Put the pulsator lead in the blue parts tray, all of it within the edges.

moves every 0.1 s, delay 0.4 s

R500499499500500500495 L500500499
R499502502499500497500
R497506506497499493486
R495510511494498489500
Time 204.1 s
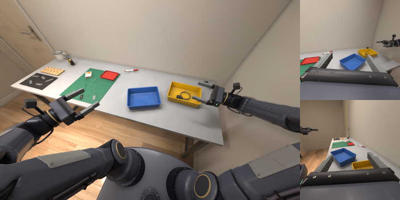C551 R562602355414507551550496586110e597547268 L430585328562507578578502438110e444534245

R494514515492497486487
R494516517491497484500
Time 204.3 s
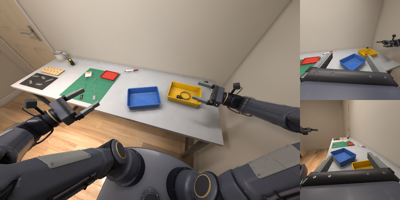C551 R562602355414507551550496586110e597547268 L430585328562507578578502438110e444534245

R494517517491497483492
R494516517492497482500
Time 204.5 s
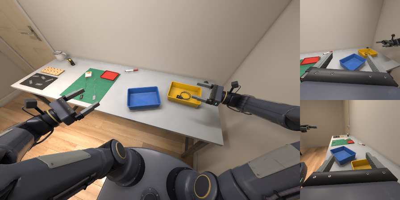C551 R561604357414514550549495587096e596547269 L430585328562507578578502438110e444534245

R495516516492497483491
R495516516491498483500
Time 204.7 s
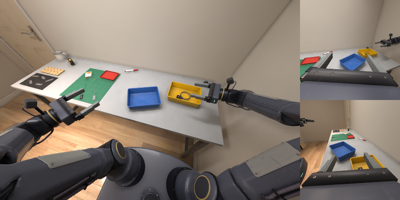C551 R560607360415525546547495588087e595546270 L430585328562507578578502438110e444534245

R496515516491498483491
R495515517492497482500
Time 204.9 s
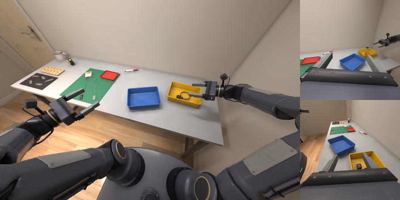C551 R558612365419542541543495590079e591546275 L430585328562507578578502438110e444534245

R496515516492497483492
R496515516491498483500
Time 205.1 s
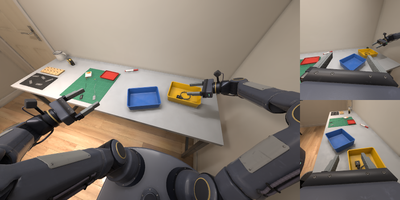C551 R558614367422550538541496591070e590547277 L430585328562507578578502438110e444534245

R496514515491498483495
R496513514493497484500
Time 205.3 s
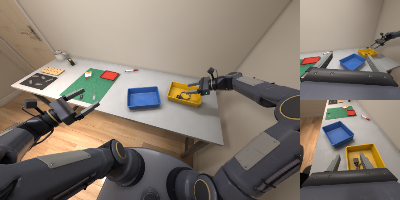C551 R557618372430564532539496592061e585547283 L430585328562507578578502438110e444534245

R497511512494497487500
R499507507496499491500 L500499499
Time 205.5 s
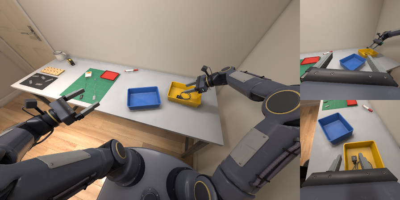C551 R556621374436572528537497593053e582548286 L430585328562507578578502438110e444534245

R500502502
hold
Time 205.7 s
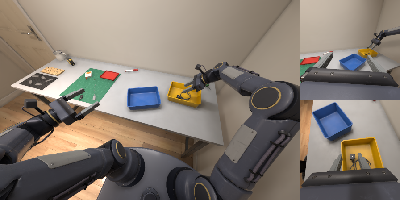C551 R555624378445581522535499594048e578549291 L430585328562507578578502438110e444534245

hold
hold
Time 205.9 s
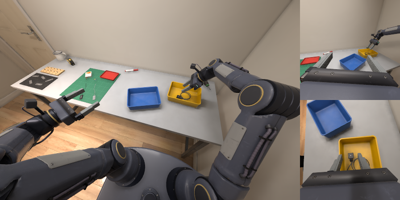C551 R555626380452586517533500594048e572552296 L430585328562507578578502438110e444534245

hold
hold
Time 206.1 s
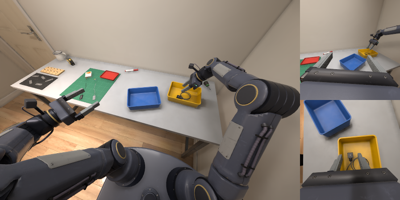C551 R555626380453587517533500594048e572552296 L430585328562507578578502438110e444534245

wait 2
R498515498500500500494
R496532498500500500493
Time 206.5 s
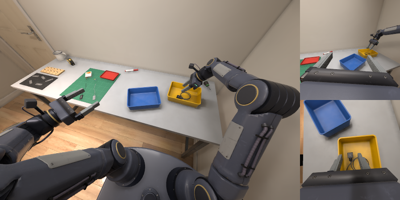C551 R555626380453587517534500594048e572552296 L430585328562507578578502438110e444534245

R494541499
R494538500
R495534500
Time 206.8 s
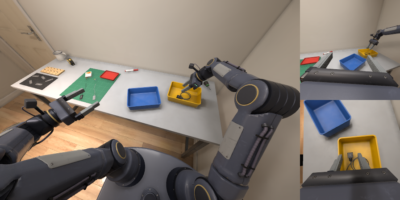C551 R555628380453587517534500594048e572552297 L430585328562507578578502438110e444534245

R496529500
R496522501
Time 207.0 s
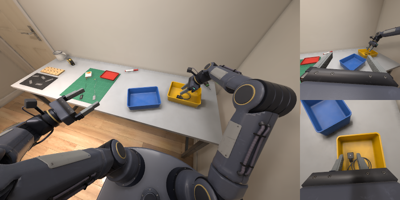C551 R554635380453587517534500594041e572553298 L430585328562507578578502438110e444534245

R497516501
R498509499
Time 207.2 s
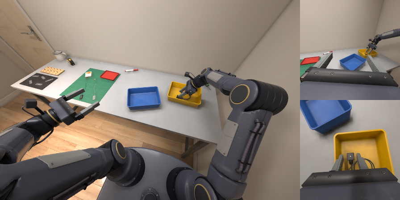C551 R552644380453587517533500594041e573557302 L430585328562507578578502438110e444534245

R500503499
hold
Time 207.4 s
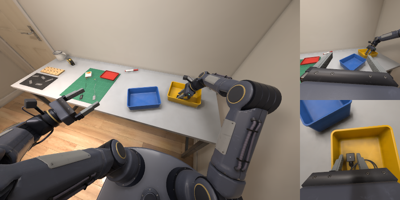C551 R552649381453587517533500594041e573558303 L430585328562507578578502438110e444534245

R500499499500500500460
R500499499
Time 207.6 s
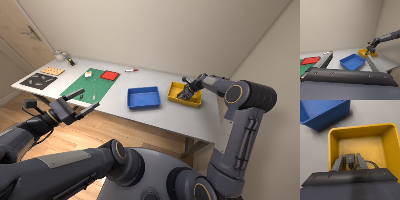C551 R551652381453587517534500594041e573560304 L430585328562507578578502438110e444534245

hold
hold
hold
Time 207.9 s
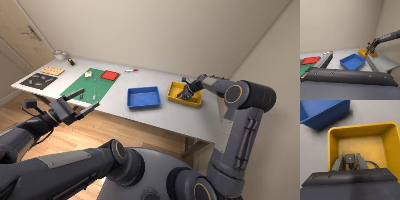C551 R551652381453587517534500594041e573560304 L430585328562507578578502438110e444534245

hold
hold
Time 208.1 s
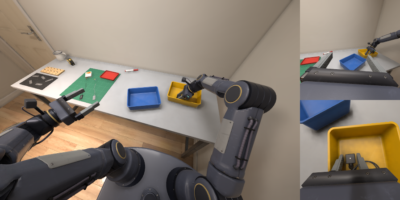C551 R551652381453587517534500594040e573560304 L430585328562507578578502438110e444534245

hold
R500488499
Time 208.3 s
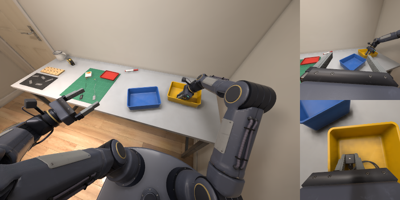C551 R551652381453587517534500594027e573560304 L430585328562507578578502438110e444534245

R500476499
R500462500501501501500
R499453499501501502500
R499444500501502503500
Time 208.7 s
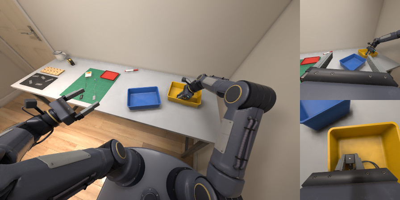C551 R551652381453587517534500594027e573559304 L430585328562507578578502438110e444534245

R498441500502502504500
R497441500502503505500
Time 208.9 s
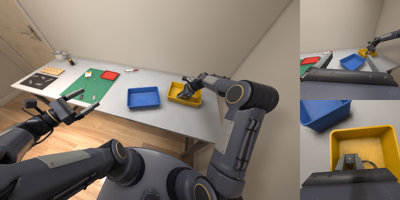C551 R551647381453587517534500594027e572558303 L430585328562507578578502438110e444534245

R497439500502503506500
R497441500502503506500
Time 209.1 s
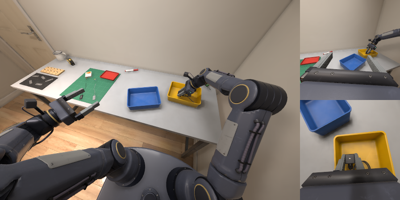C551 R551638381452586518535500594027e572555300 L430585328562507578578502438110e444534245

R498439500503503505500
R497439499503503505500
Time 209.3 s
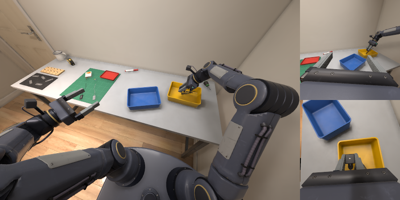C551 R550627381451585520536499593027e572551296 L430585328562507578578502438110e444534245

R497439499503503505500
R497440500502503506500
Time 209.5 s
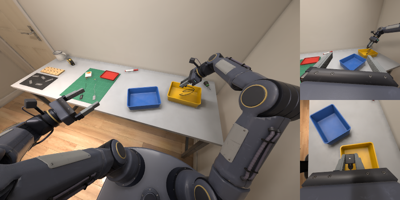C551 R550614381448582522538500592027e572548292 L430585328562507578578502438110e444534245

R497441500502503505500
R496442500502503505500
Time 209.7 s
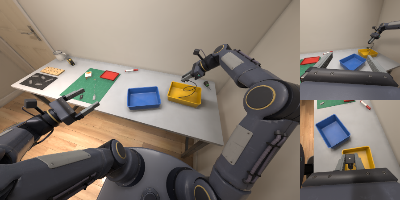C551 R549602381445580525540499591027e572547290 L430585328562507578578502438110e444534245

R492445499503503505500
R486452500502503505500
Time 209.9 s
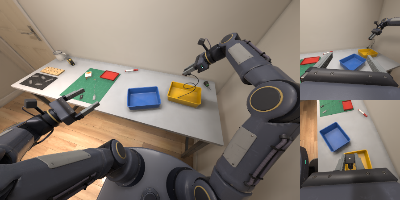C551 R549589382443577528542499591027e572545288 L430585328562507578578502438110e444534245

R477459499502503504500
R464470499501504502500
